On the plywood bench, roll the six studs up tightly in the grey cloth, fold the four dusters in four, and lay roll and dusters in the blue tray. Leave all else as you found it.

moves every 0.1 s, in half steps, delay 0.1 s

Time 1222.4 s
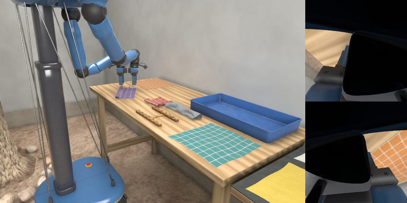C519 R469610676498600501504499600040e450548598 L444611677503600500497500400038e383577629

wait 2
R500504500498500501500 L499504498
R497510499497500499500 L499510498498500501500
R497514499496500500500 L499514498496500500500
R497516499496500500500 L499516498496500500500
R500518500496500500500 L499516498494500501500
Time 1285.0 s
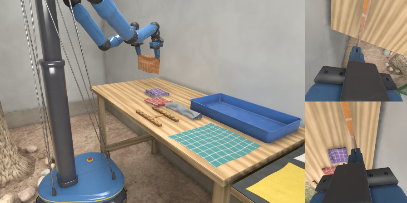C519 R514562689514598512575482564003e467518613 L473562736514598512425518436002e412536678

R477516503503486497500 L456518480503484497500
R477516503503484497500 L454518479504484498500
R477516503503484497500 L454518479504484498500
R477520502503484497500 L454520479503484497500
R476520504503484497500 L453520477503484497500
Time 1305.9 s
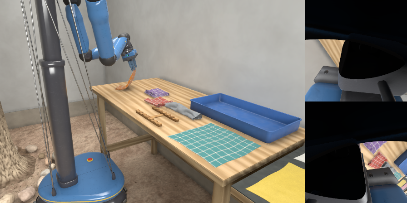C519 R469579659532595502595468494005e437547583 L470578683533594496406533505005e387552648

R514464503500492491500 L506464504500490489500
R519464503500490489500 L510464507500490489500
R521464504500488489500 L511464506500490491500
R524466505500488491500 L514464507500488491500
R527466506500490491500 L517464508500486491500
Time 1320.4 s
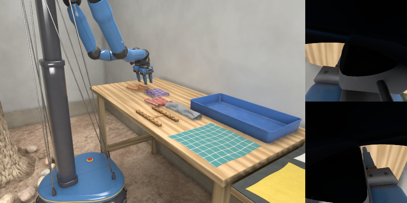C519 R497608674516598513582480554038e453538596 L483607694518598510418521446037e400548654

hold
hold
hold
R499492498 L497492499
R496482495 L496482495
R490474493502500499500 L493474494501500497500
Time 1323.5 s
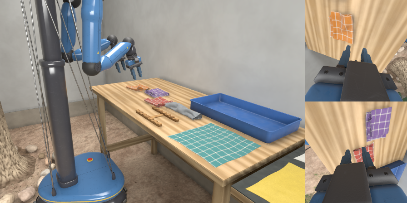C519 R479583611523596516581472552035e424552539 L447582661525596515420529448034e358552638

hold
hold
hold
hold
hold
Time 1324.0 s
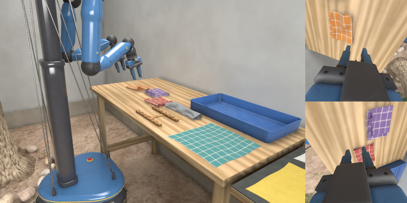C519 R479583610523596516581472552035e423552538 L447582661525596515419529448034e358552638

L501500497
hold
hold
hold
hold
B500497500
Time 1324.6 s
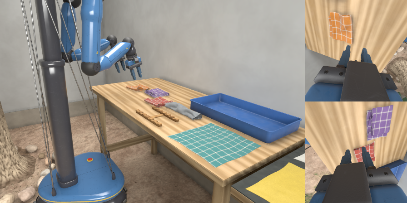C519 R479583610523596516581472552035e423552538 L447582660525596515419529448034e358552638

B500493501
B500488501
L501498497 B499484500
B499481500
B499477500
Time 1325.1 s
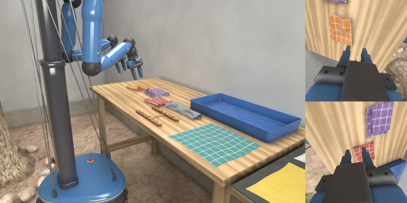C519 R482583607523596516581472552035e426552534 L449582657525596515420529448034e360552634

B499473500
B498470500
B498467500
B498464500
B498460500
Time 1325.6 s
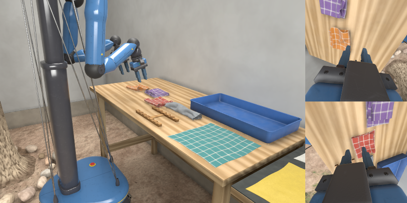C519 R488583595523596516581472552035e434552521 L456582645525596515420529448034e368552621

B498457500
B498455501
B498453501
B497450500
B497448500
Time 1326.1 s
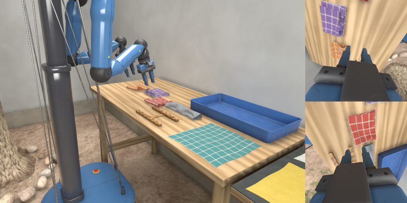C519 R501583572523596516581472552035e446552500 L469582622525596515420529448034e380552600

B497446500
B497445500
B497443500
B498442500
B498441501
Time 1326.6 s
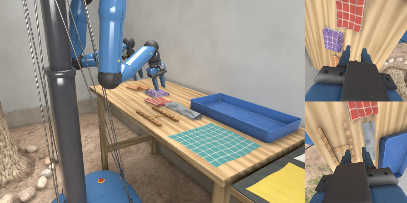C519 R516583546523596516581472552035e461552474 L484582596525596515420529448034e395552574

B497441501
B496440500
B497441500
B497441500
B497441500
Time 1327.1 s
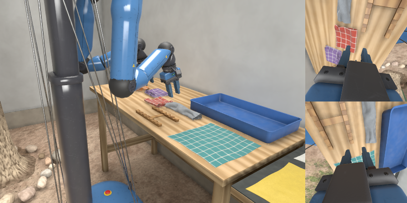C519 R533583517523596516580472552035e477552445 L500582567525596515420529448034e411552545

B497442501
B497443501
B497444500
B498446500
B498448500
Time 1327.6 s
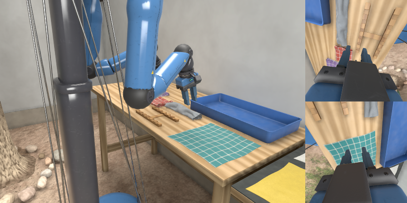C519 R549583490523596516580472552035e494552417 L516582540525596515420529448034e427552517

B497450500
B497451500
B498454500
B498457501
B498460501
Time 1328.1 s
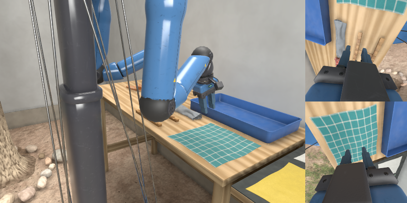C519 R563583466523596516580472552035e508552393 L530582516525596515420529448034e441552493

B498462500
B498466500
B498469500
B499472500
B499476500
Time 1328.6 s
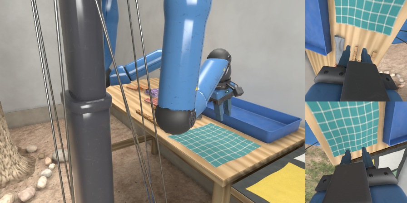C519 R573583448523596516580472552035e518552376 L540582498525596516420529448034e451552476

B499480500
B499484500
B499488500
B500492500
B500495500
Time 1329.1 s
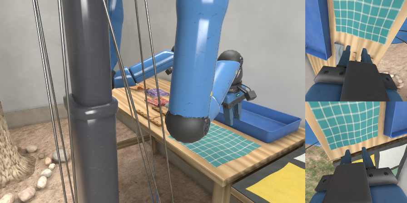C519 R579583439523596516580472552035e523552367 L546582489525596516420529448034e457552467

hold
hold
hold
R501506502498500501500 L501506502498500501500
R504514500497500503500 L504514500497500503500
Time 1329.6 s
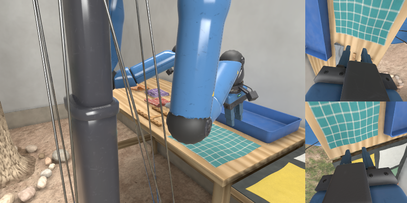C519 R579583439523596516580472553035e524552366 L546582489525596515420529448034e457552466

R507518501498500505500 L507520501498500505500
R508524503496500506500 L509524505498500505500
R509528505496500506500 L509528505496500506500
R509530505495500509500 L509532505495500509500
R509534505495500509500 L509534505493500510500
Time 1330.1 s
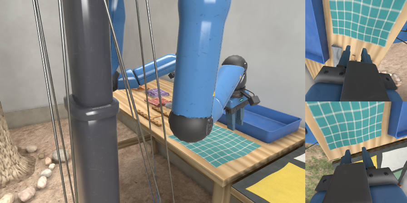C519 R581589439519597513582477553035e525553369 L548588489520597513419524447034e461552466

R509536505495500509500 L511536506493500510500
R511536506495500509500 L511538506495500509500
R511536506493500510500 L511538504495500509500
R511536504493500510500 L511538504493502510500
R511536504495500509500 L511538506494502507500
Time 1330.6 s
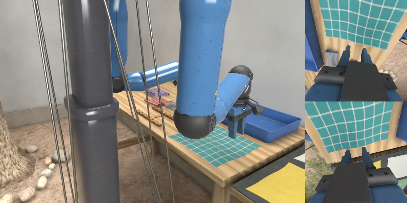C519 R584599441510599508583488554035e529553375 L551599491511599507417513446034e468553467

R511534506494500507500 L510536507494500507500
R509532505494502507500 L509532505495500509500
R508528503496502506500 L508528503497500508500
R507524501496500506500 L508526503496500506500
R506518504498500505500 L505520502495500504500
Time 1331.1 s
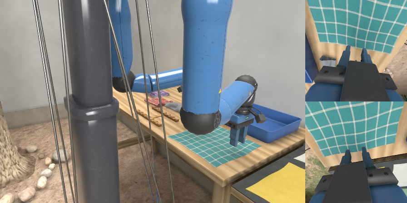C519 R586609442502600502584497554035e533553380 L554608492503600502416504446034e475553469

R503514503497500503500 L505514502497500503500
R503508501 L503508501
hold
hold
hold
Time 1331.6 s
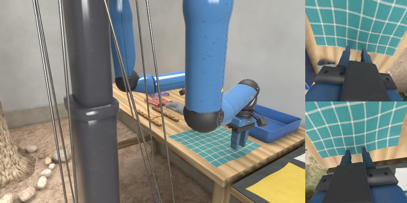C519 R588612443500600500584500554035e535553382 L555612493501600500416500446034e478553470

hold
hold
R499500498
L499500498
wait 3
R501506497 L500506500
R500514496 L500512500
